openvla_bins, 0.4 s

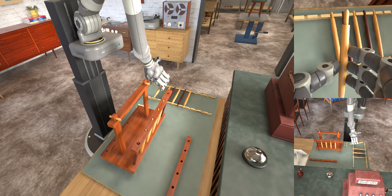R 90 -90 988, 44 57 69, 74 20 -64, 9, tips 0 -16 175, 30 16 178, 0 16 177, -30 16 178. Base. Camera 1500, -5 -77 -64

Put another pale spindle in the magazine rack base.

112 125 84 157 174 106 0 128 128 128 128 128 128 128 128 128 128 128 128 128 128 128
